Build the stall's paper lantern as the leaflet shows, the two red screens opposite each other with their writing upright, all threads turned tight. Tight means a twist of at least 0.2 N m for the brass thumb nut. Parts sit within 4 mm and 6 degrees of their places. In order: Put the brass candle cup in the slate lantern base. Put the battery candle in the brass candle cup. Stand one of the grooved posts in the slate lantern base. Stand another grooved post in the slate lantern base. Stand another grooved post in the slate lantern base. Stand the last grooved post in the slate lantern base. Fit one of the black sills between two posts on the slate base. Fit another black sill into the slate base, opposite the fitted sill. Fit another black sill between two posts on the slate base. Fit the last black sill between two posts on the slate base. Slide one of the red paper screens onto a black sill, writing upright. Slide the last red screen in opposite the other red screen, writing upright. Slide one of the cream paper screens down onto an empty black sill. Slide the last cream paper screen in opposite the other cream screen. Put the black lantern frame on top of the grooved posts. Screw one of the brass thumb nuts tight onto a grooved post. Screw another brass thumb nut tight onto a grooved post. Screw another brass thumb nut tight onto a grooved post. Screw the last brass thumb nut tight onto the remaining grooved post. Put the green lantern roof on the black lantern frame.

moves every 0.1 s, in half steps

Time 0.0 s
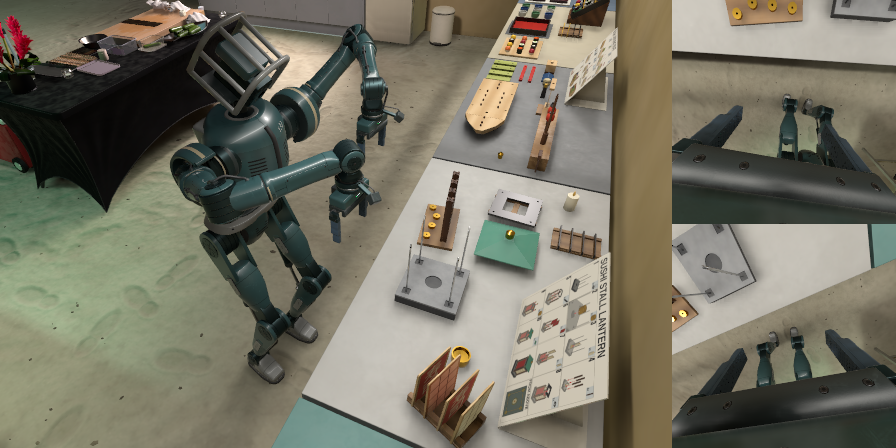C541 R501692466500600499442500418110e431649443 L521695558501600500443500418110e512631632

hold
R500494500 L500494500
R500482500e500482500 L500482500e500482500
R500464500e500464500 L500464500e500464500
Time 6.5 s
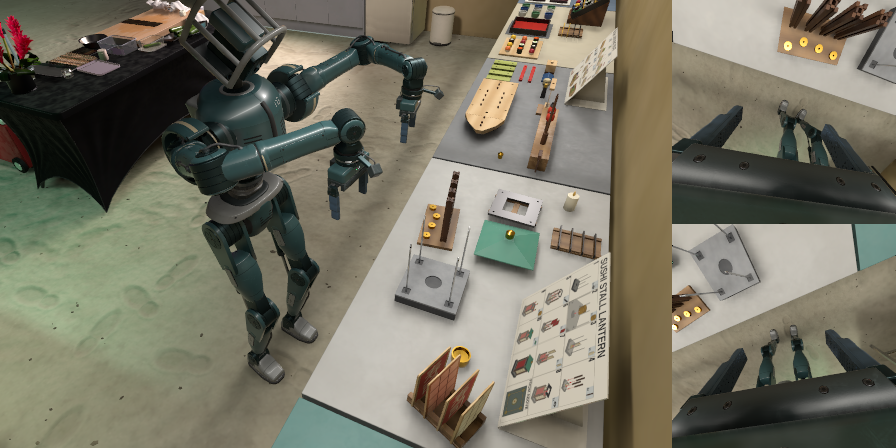C541 R501672466500600499442500418110e431629443 L553692581498600496466496406110e518644649

L507494505507500497500e501488496
L505496505505500497500e501490496
L504496503e501492496
L502498502
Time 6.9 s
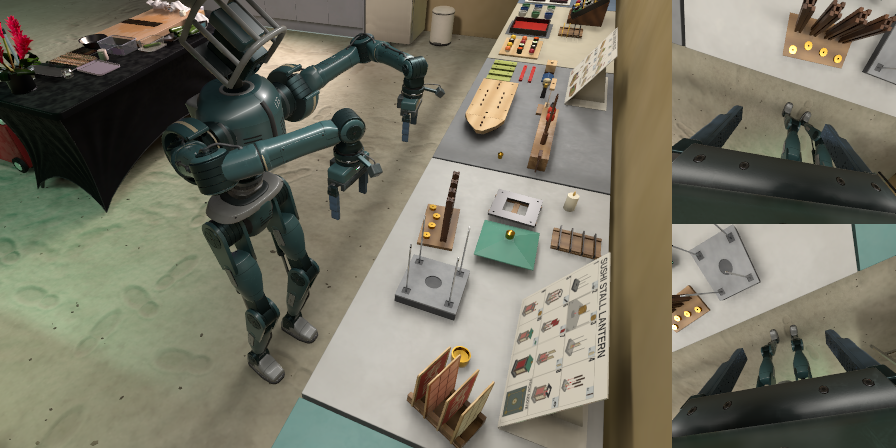C541 R501672466500600499442500418110e431629443 L554691582500600500466500406110e518642648

hold
hold
R498504498500502500466
R487520483500510500500
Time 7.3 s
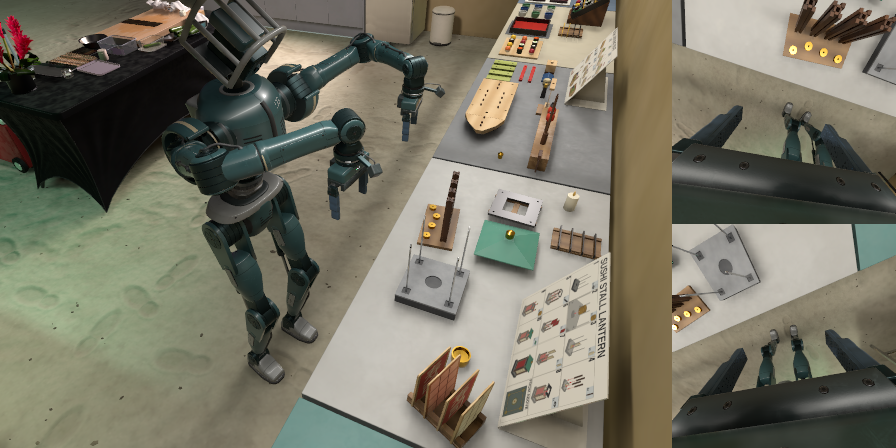C541 R501672466500600499442500418110e431629443 L554690582500600500466500406110e518642648

R474542467500518500500
R459564448500528500500
R451580436500536500500
R448586431500540500500
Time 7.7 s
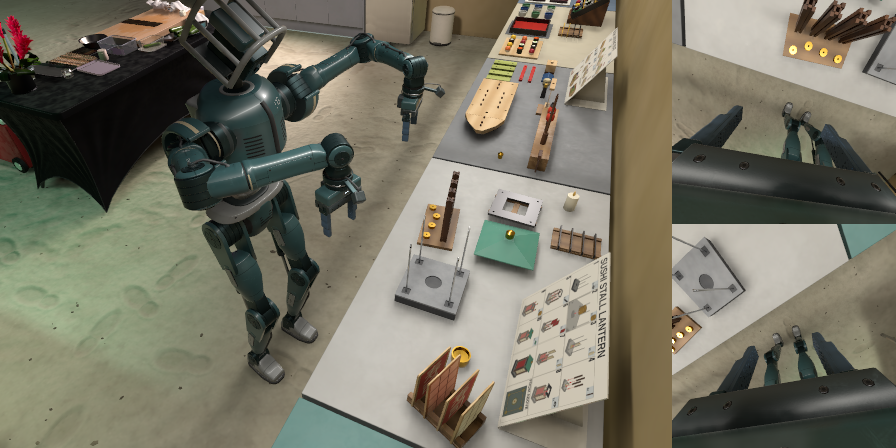C541 R493685456500600499427500431076e421635436 L554691582500600499466499406110e518642648

R446588431500540500500
R444588431502540500500
R444588431502538500500
R446588429500540500500
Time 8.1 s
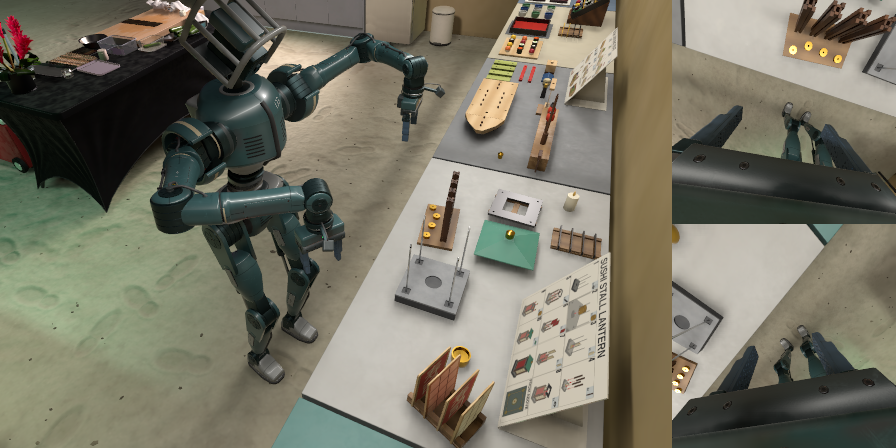C541 R482704441500600500411500455076e408645430 L554691582500600499466499406110e518642648

R446588429500540500500
R446590429500540500500
R446588431500540500500
R445586433500538502500e462528497
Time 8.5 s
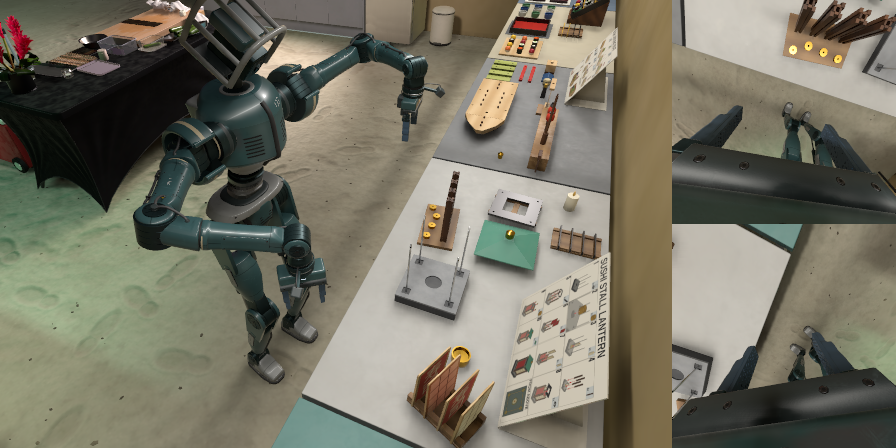C541 R470723426500600500401500483076e397653428 L554691582500600499466499406110e518642648

R449582436500536500500e470524498
R457568445498532500500e476520500
R467552457498524500500
R482528476500514500500
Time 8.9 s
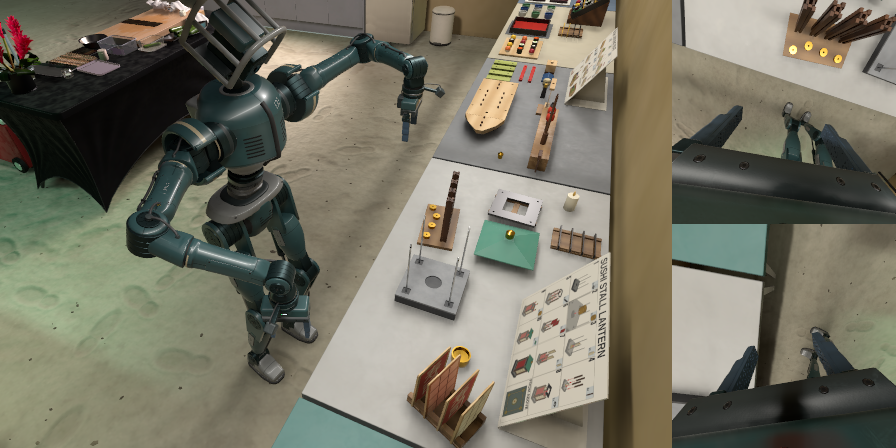C541 R461738414500600500400500506076e391658428 L554691582500600500466500406110e518643648

R494510491500504500500
hold
hold
R502500502
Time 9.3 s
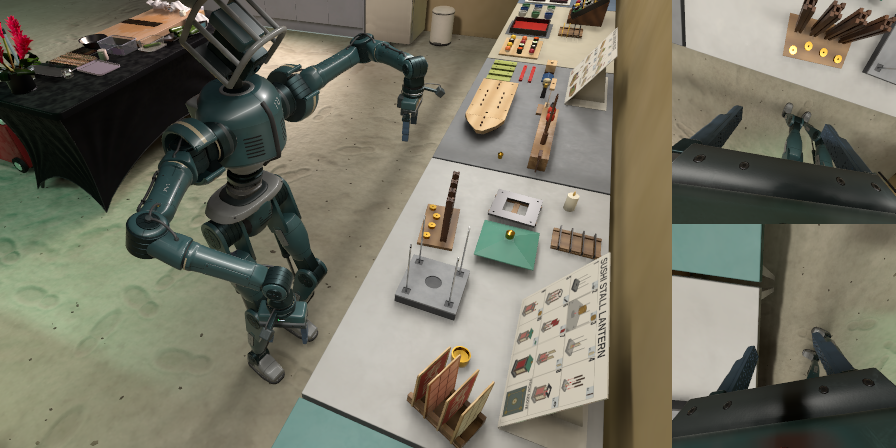C541 R460739413500600500400500508076e391658428 L554690582500600500466500406110e518643648

hold
B502501501
B509504503
B519509506
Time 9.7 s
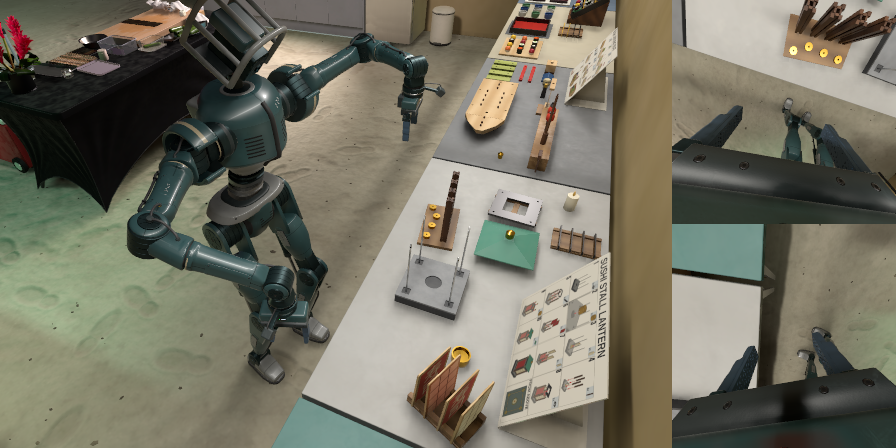C541 R462739413500600500400500508076e393658427 L555690583500600500466500406110e519643648

B529514509
B538519512
B545523515
B552526517
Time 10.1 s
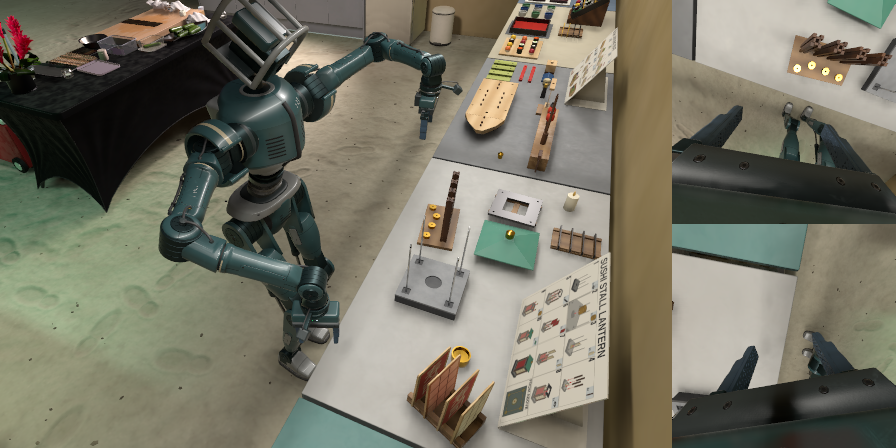C541 R483739413500600500400500504076e414658424 L571690585500600500470500405110e533643649

B556528518
B560530519
B561531520
B561530520
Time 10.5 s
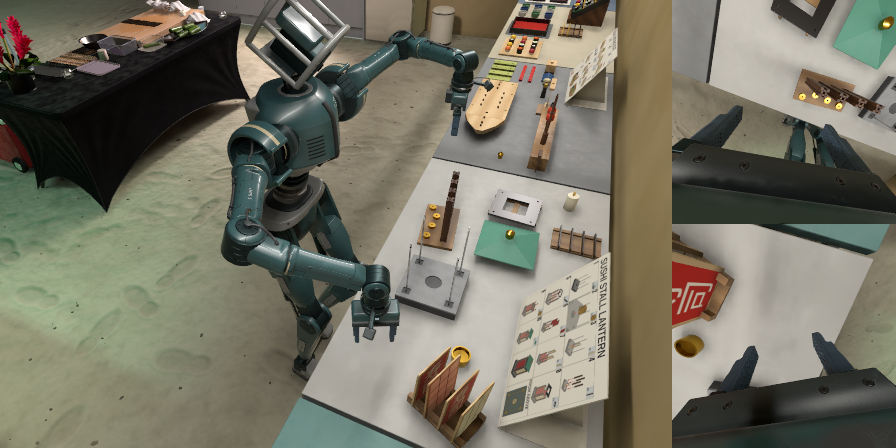C541 R519739413500600500400500499076e449658421 L597690590500600500475500403110e555643652

B559529519
B556528518
B551526517
B544522514
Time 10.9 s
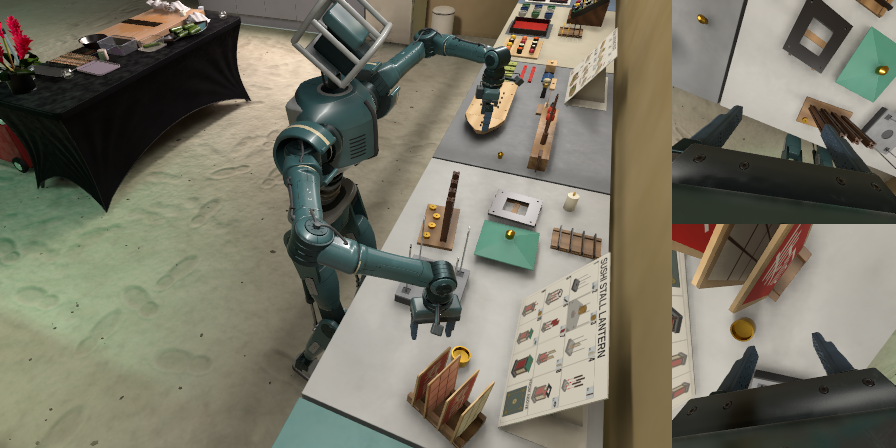C541 R554739415500600500400500493076e483658419 L622691596500600500480499402110e576643656

B536518512
B527513509
B518509506
B509504503
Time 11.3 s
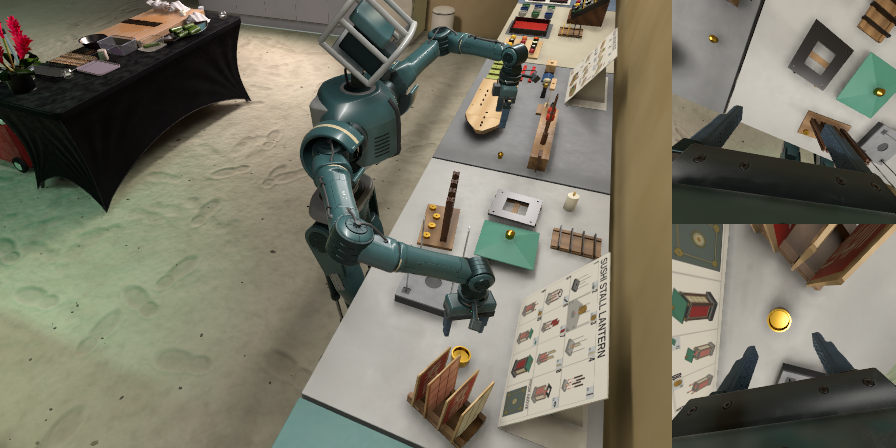C541 R572739417500600500400500491076e501658419 L635691600500600499483499401110e588643658

hold
hold
hold
hold
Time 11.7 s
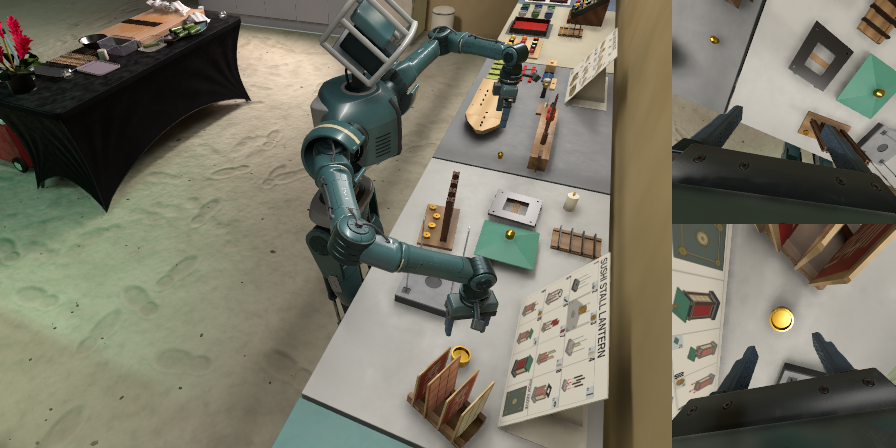C541 R572739417500600500400500490076e502658419 L635690600500600500483500401110e588643658

hold
hold
hold
R502522498
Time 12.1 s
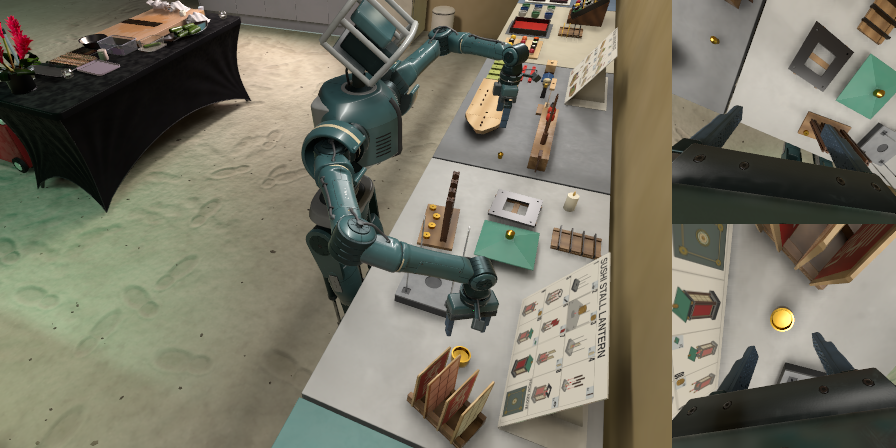C541 R572739417500600500400500490076e502658419 L635690600500600500483500401110e588643658

R505546497
R505568493
R508574491
R507568493
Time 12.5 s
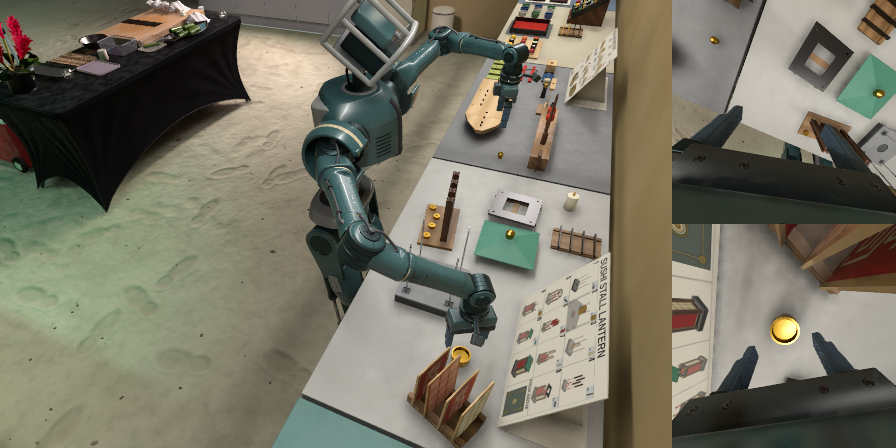C541 R574754416500600500400500490076e507663420 L635690600500600500483500401110e588643658

R505554497
R502530498
hold
R500500498
hold
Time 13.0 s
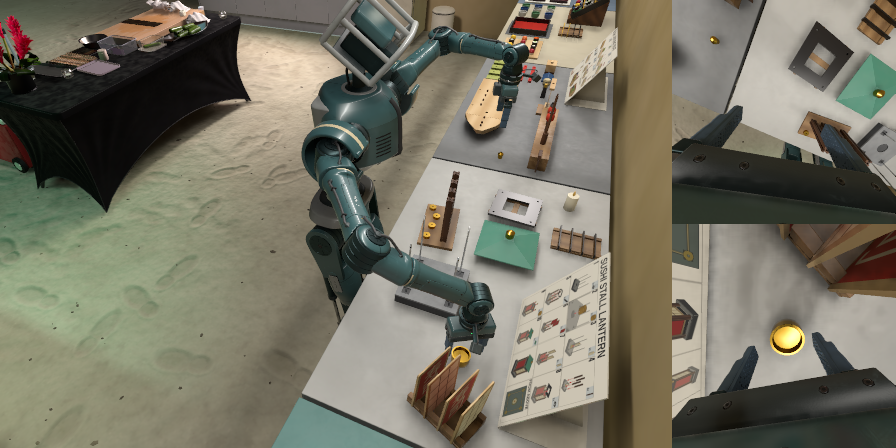C541 R574759415500600500400500490076e509667421 L635691600500600500483500401110e588643658

hold
hold
R496514497500502500500
R491528496
R492538497500502500500
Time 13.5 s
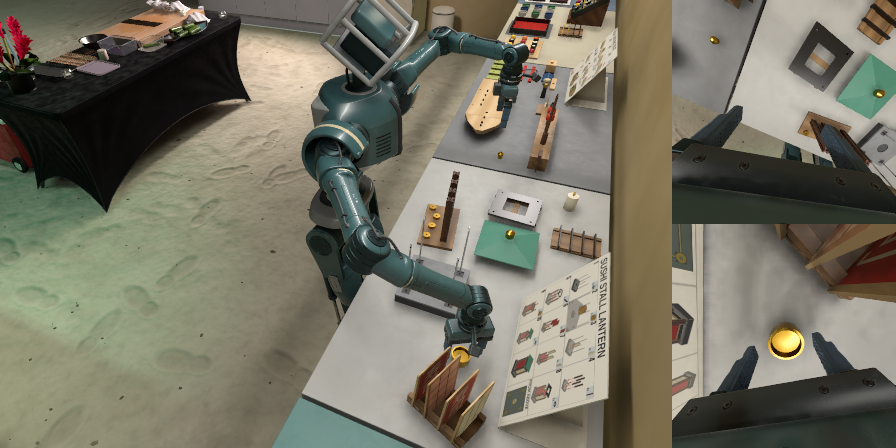C541 R573762415500600500400500491076e509668421 L635691600500600500483500401110e588643658

R498536498
R500524500
hold
hold
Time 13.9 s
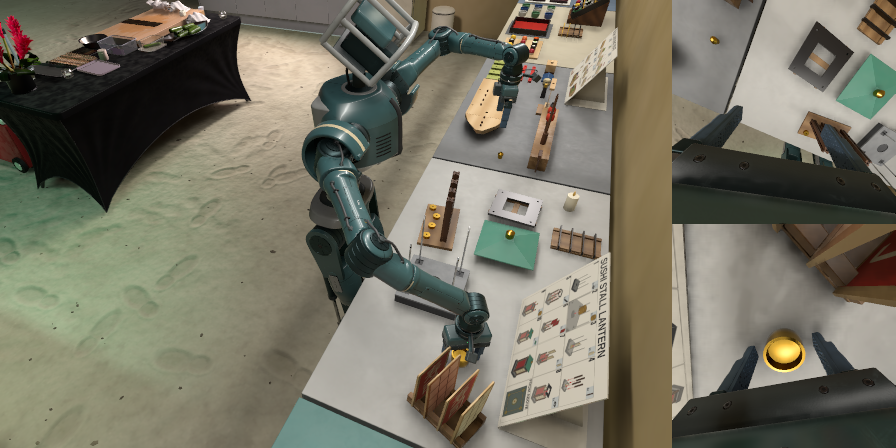C541 R573767414500600500400500492076e511671422 L635691600500600500483500401110e588643658

R500500500500500500460
R500500500500500500460
R500500500500500500460
R500500500500500500460
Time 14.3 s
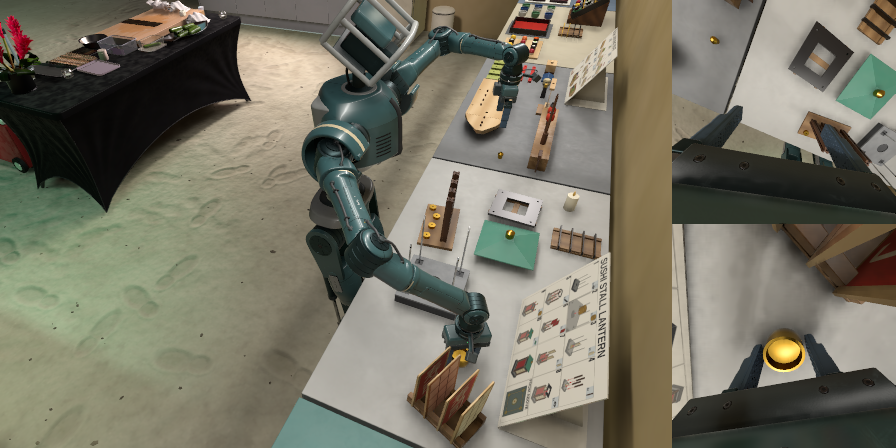C541 R573767414500600500400500492052e511671422 L635691600500600500483500401110e588643658

R500500500500500500460
R500500500500500500490
R500500500500500500490
R500500500500500500490
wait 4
R500474500
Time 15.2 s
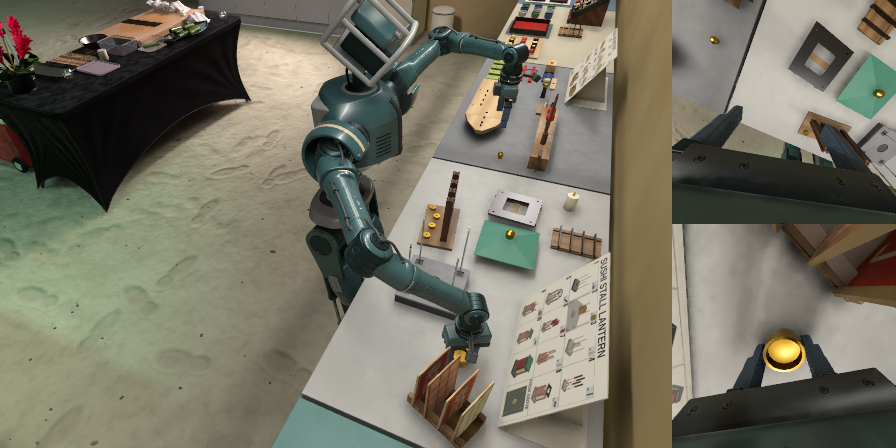C541 R573767414500600500400500492049e511671422 L635691600500600500483500401110e588643658

R500444500
R500410500e472450489
R500388500
R500374502
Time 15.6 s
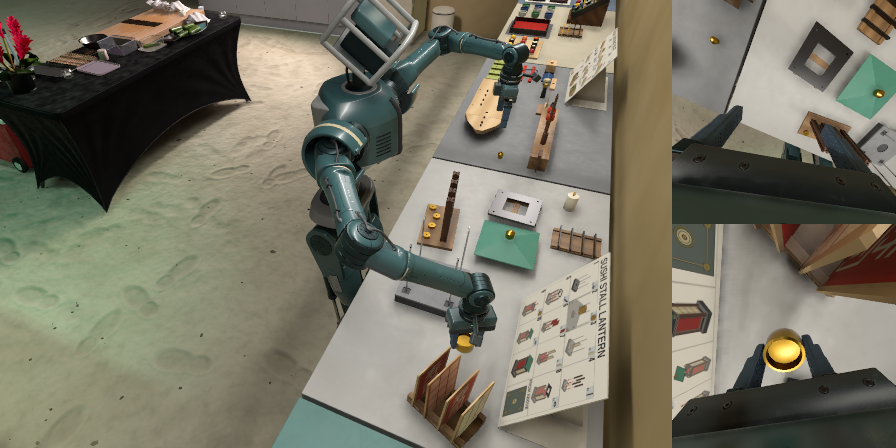C541 R573747414500600500400500492049e505662420 L635691600500600500483500401110e588642658

R497372506500498502500
R490374523500490500500
R480382543500484500500
R467400567500476502500
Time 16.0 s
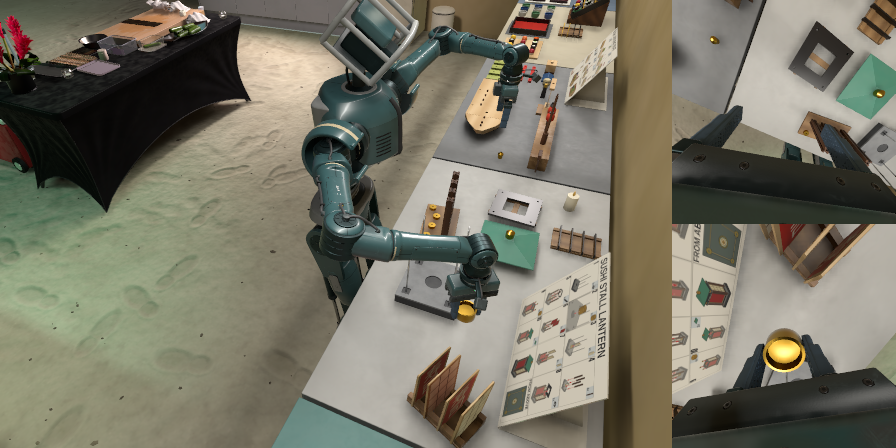C541 R570721421501600499401501484049e497654418 L635691600500600500483500401110e588642658

R460416586502468502500
R455430600502462502500
R454440607502458500500e477482502
R460454615502452500500e497478504
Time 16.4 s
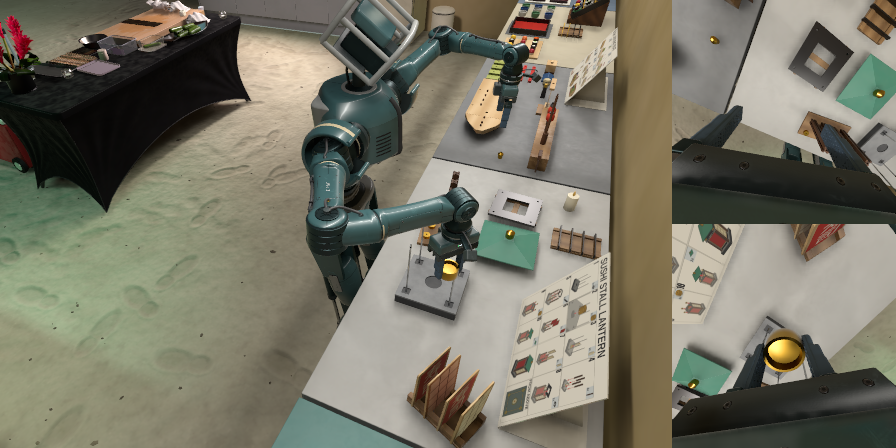C541 R561707442501600500410501457049e490650418 L635690600500600500483500401110e588642658

R470472620502446502500
R490500622500440502500
R511532616502436500500
R527568598502438500500
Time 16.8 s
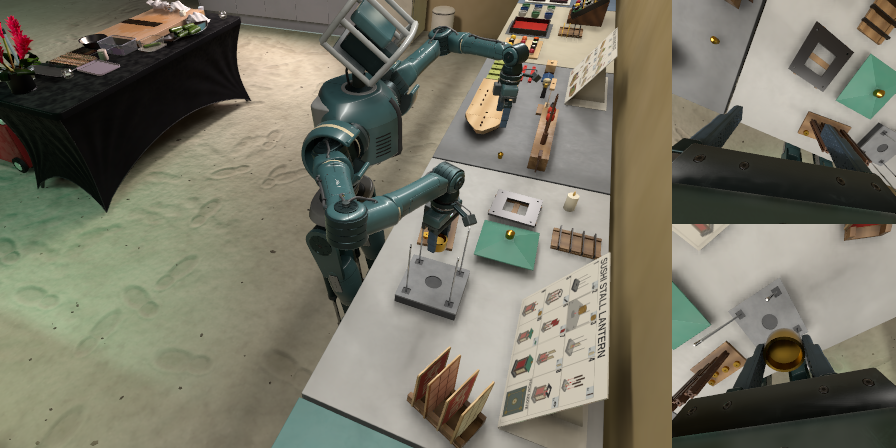C541 R560709466500600500437500422049e499647419 L635690600500600500483500401110e588643658

R530592579502448500500
R524614555502464500500e580538517
R516624533502478500500e560548515
R507624516e539552509
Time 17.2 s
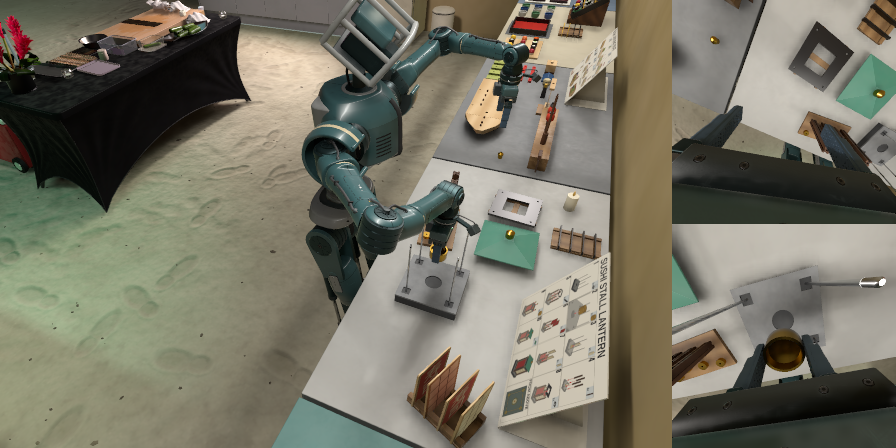C541 R565733476499600500457499410049e516654422 L635690600500600500483500401110e588643658

R501620506e525556509
R500600502e517548507
R500572500500500498500
R500540500
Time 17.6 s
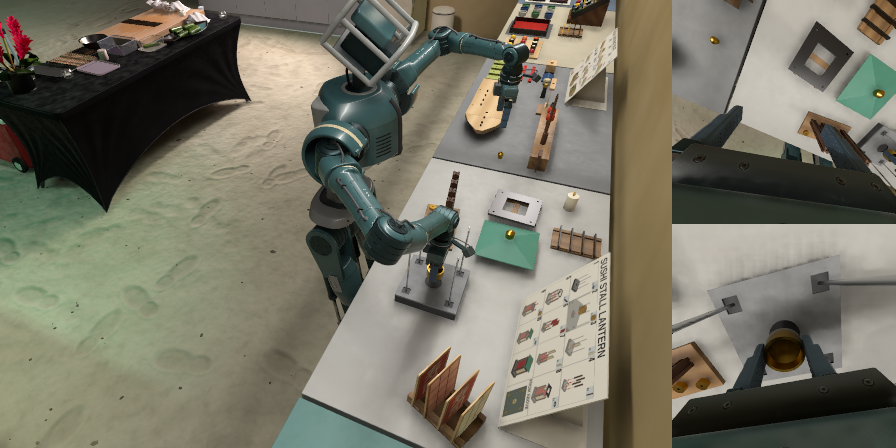C541 R565751477500600500457500410049e521664424 L635691600500600500483500401110e588643658

hold
hold
hold
R500510500
R500522498
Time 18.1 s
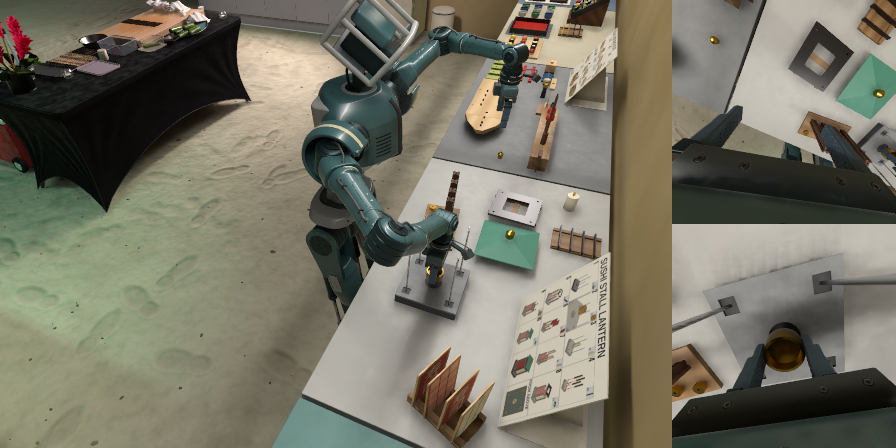C541 R565753476500600500457500410049e521666425 L635691600500600500483500401110e588643658

R498526500
R498522500
R500518500
R500514500
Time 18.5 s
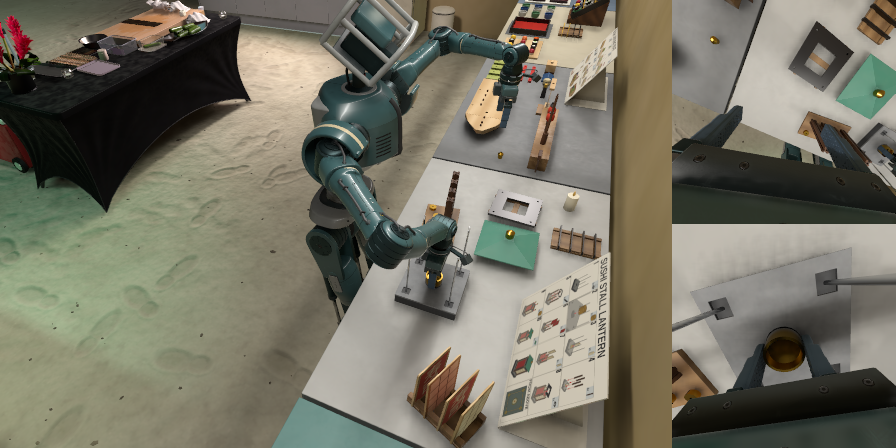C541 R565758476500600500457500410049e522668425 L635691600500600500483500401110e588643658

R500512500
R500510500
R500506500
hold
hold
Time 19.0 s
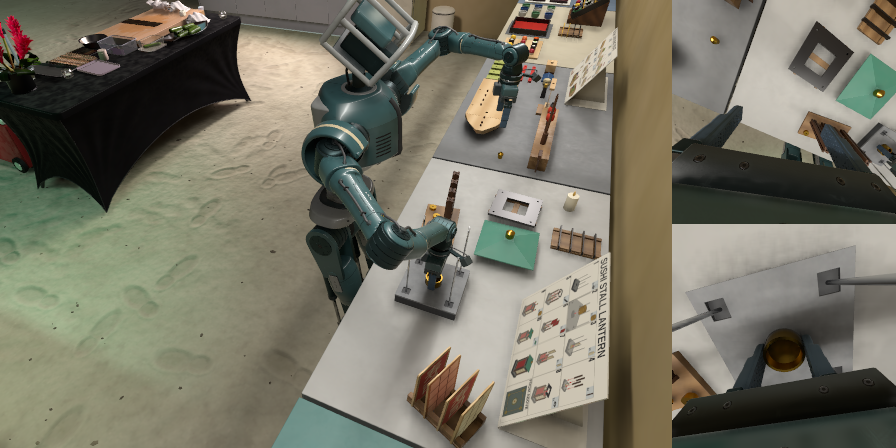C541 R565759476500600500457500410049e522669426 L635690600500600500483500401110e588643658

R500502500 L524518490497502493460
R500502500500500500517 L549540478495504485460
L573558469494506479460
R500498500 L586568463493508474466
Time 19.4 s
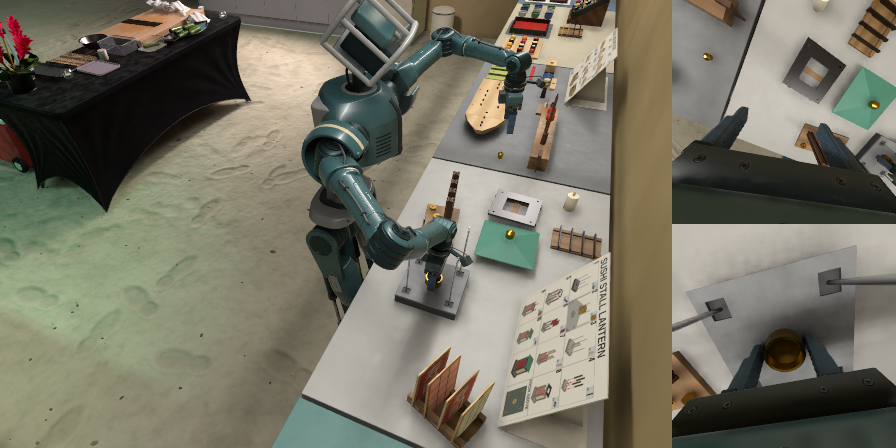C541 R565759476500600500457500410063e523669426 L644698596509600497480498402091e591643656

R500478498 L595574459491510472500
R500454500 L597576457491510470500
R500428500 L599578457489508470500
R500408500 L599578457489510470500
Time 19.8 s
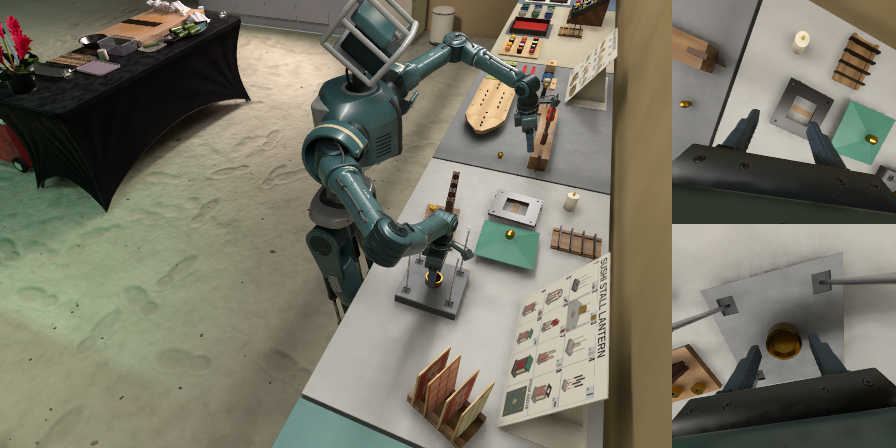C541 R565751476500600500457500410066e521665424 L664714588528595490473497404066e599645647

R495394493500504500500e472444485 L599576459490510468500
R484390485500510502500e457442482 L599574457490508468500
R466396465500520502500e430454481 L597574457490508468500
R451406448500532500500e402464480 L597574457490510468500
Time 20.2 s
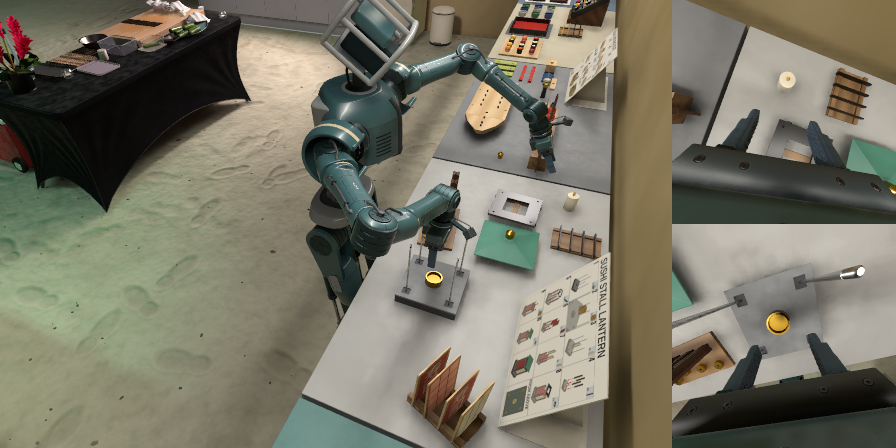C541 R561728473500600500450500413066e511654421 L685730579547586481466497406066e608652635

R449416434500540500500 L595572459491510470500
R457418423500544502500 L591566460491508470500
R474424412502544502500 L577558467493506474500
R489426404500542502500 L559544476493506480500
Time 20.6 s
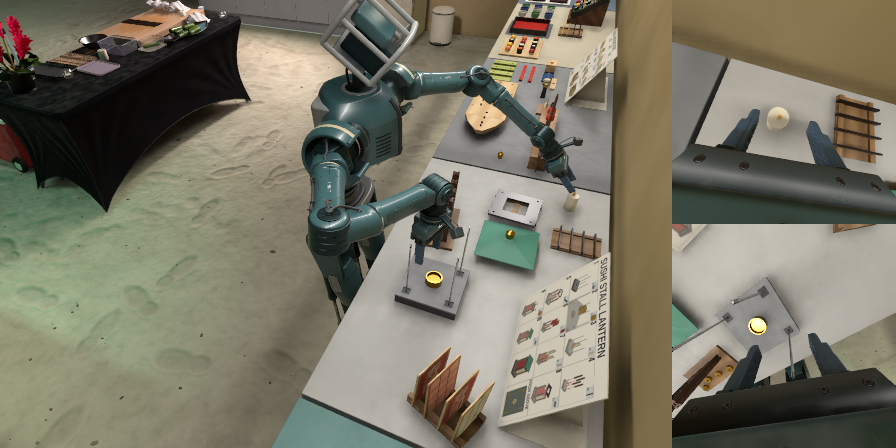C541 R552711457501600500427501432066e488651419 L703745571561574473459499409066e613666620

R499432398500540502500 L535522486
R505436395500536502500
R509444396500532500500
R510450402498528500500
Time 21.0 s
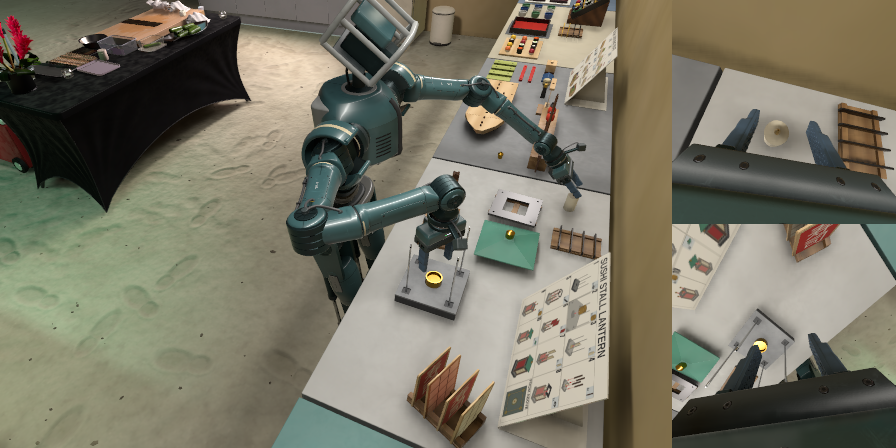C541 R553697436500600501411501454066e480651419 L707747569564571470458500409066e614671616

R509460420498522502500
R507472440498516502500e504486501
R504486468
R502496488 L500502500
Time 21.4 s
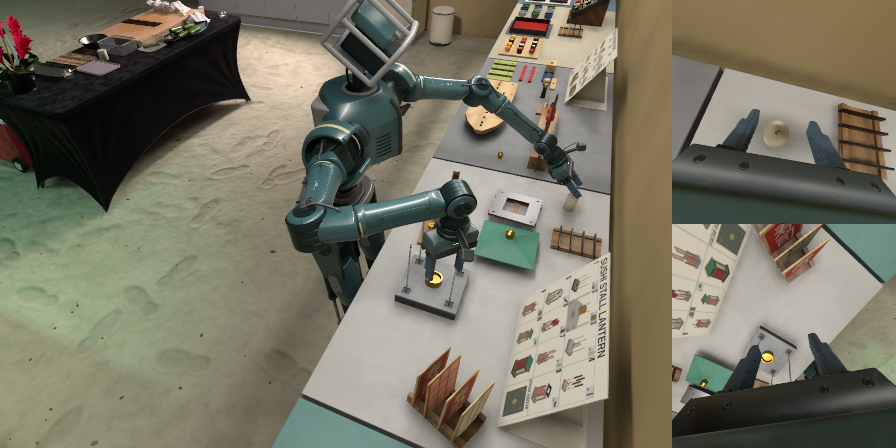C541 R554690423500600500406500465066e480649419 L707747569564571471458500409066e614671616

hold
R500500500500502500500
hold
R500500500500500500500
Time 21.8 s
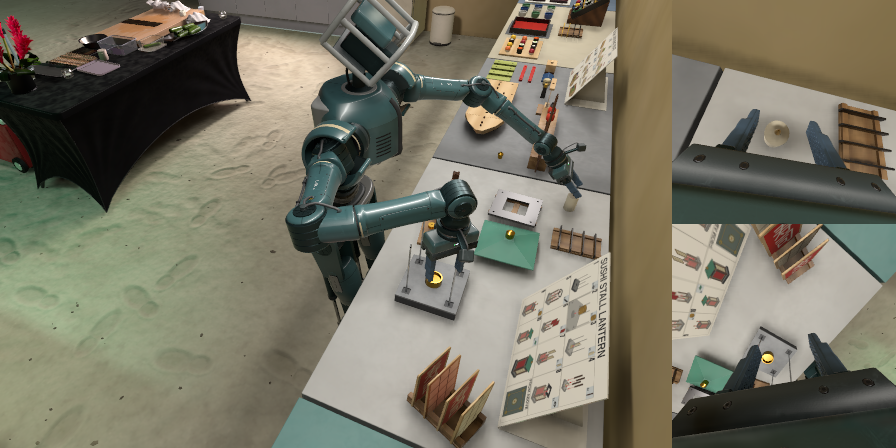C541 R554690423500600500406500465066e480649419 L707748569564571471458500409066e614671615

L500502502
L499520506500500498500
L501542508
L501554504
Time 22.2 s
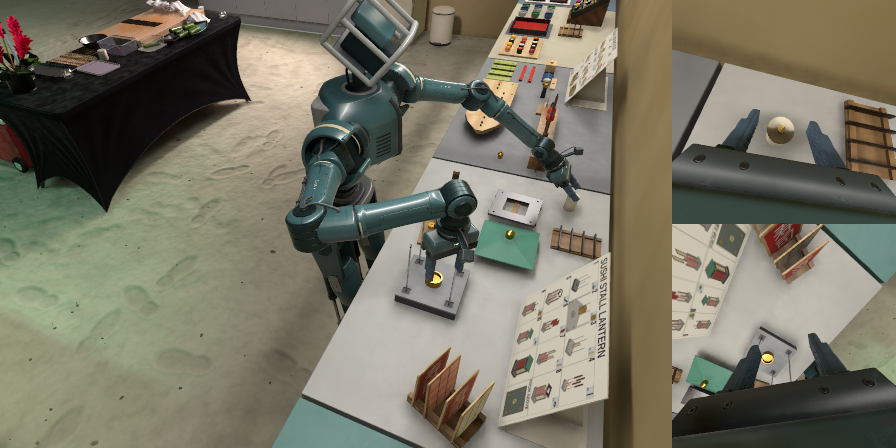C541 R554690423500600500406500465066e480649419 L707753570564571471458500409066e613675615

L502550502500502500500
L500532500
hold
hold
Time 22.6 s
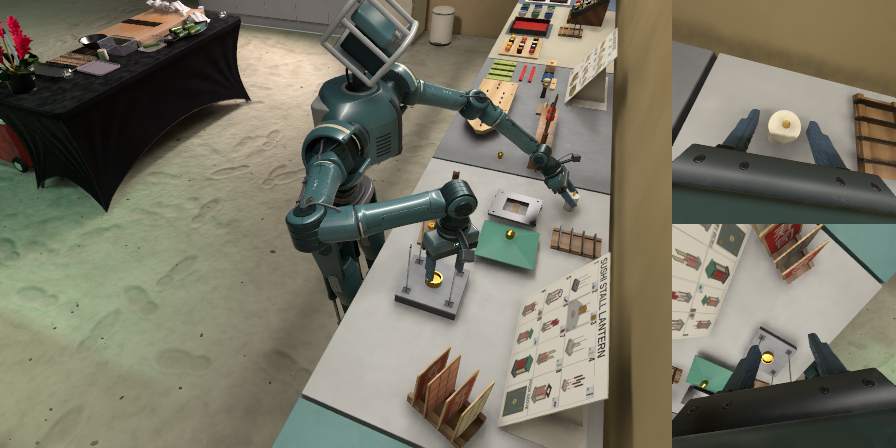C541 R554690423500600500406500465066e480649419 L707759570564571470457501410066e612681612

L500500500500500500460
L500500500500500500460
L500500500500500500460
L500500500500500500460
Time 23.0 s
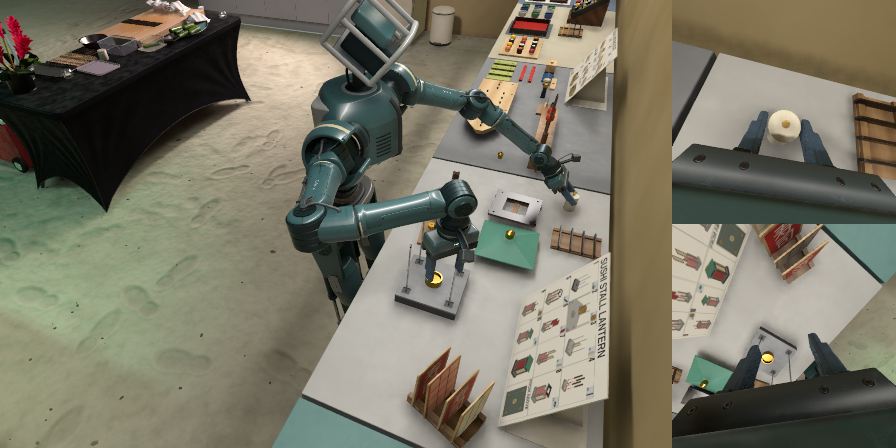C541 R554690423500600500406500465066e480649419 L707759570564571470457501410039e612681612

L500500502500498500460
L500500500500500500490
L500500500500500500490
L500500500500500500490
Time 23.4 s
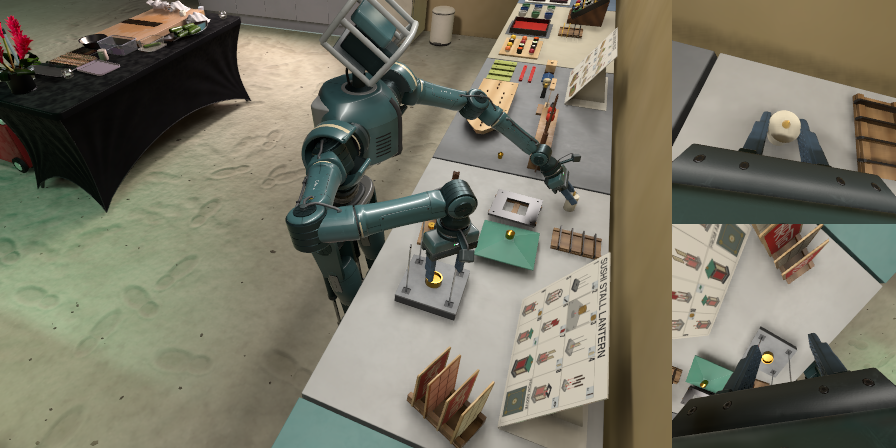C541 R554690423500600500406500465066e480649419 L707759570564570470458500409037e612681612

hold
hold
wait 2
L500484500e505478505
L500464502
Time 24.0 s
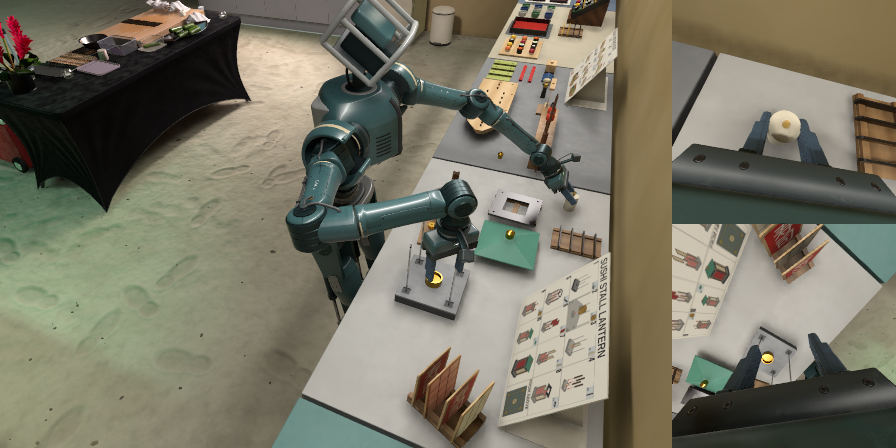C541 R554690423500600500406500465066e480649419 L707758570564571470458501409037e612680612

L500442502
L498434502
L500436500
L500448500
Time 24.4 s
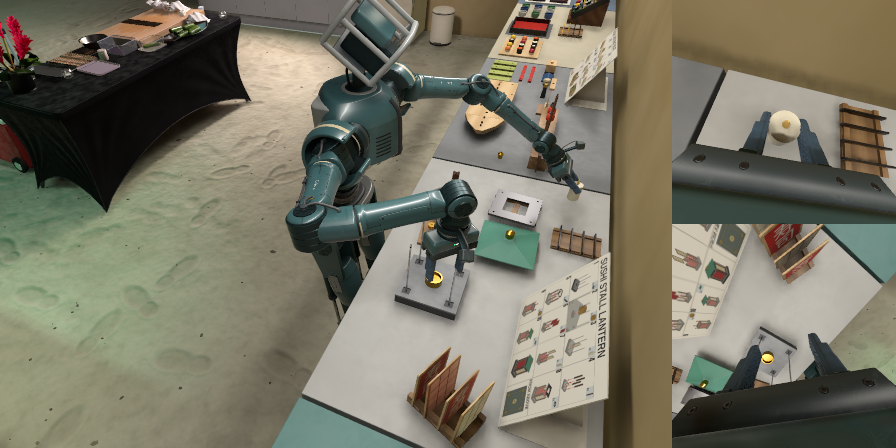C541 R554690423500600500406500465066e480649419 L707745570564570470458500409037e614669617

L498470500
hold
L500500500
hold
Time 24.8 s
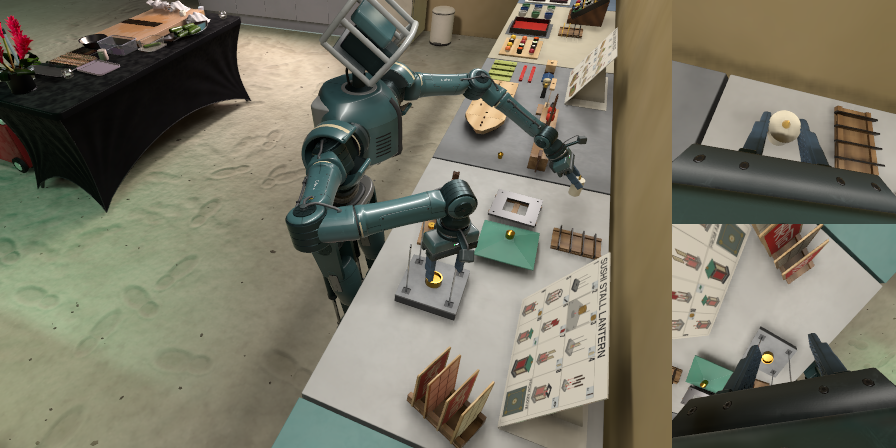C541 R554690423500600500406500465066e480649419 L707741571564571470458500409037e614667619

hold
hold
B497496496
B493490490
B487483483
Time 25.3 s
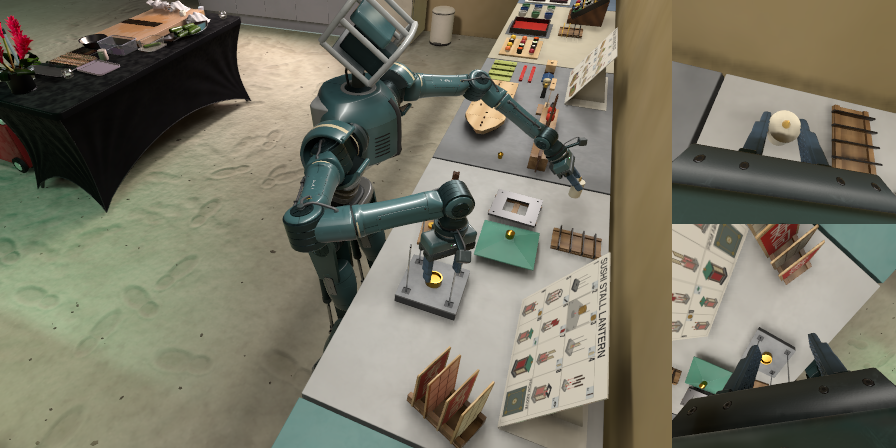C541 R552690422499600500406500466066e477649419 L706742569564571469457500410037e613667617

B483478476
B479473470
B476469467
B474466464
